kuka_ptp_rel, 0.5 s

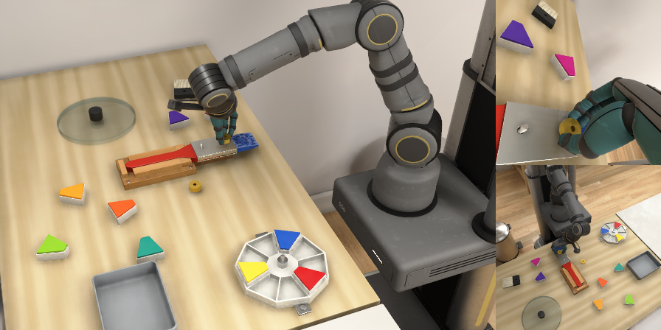R joints 35 18 28 97 -40 89 128, 403 -176 51, 0 0 -100, -60 -80 0, 18, tips 13 24 104, 17 55 105, 3 56 105. Torso joints 348. Base. Camera 733 853 843, -27 -73 -63, -94 35 0

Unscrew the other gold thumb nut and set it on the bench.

PTP_REL {A1 4.52, A2 -20.39, A3 -6.08, A4 21.10, A5 7.79, A6 -41.29, A7 -53.29}
GRIP(2.8)
SET_thumb({thumb_x -0.1, thumb_y 3.6, thumb_z -1.7})
SET_index({index_x 0.3, index_y -2.1, index_z -0.9})
SET_middle({middle_x 0.8, middle_y -1.8, middle_z -0.3})
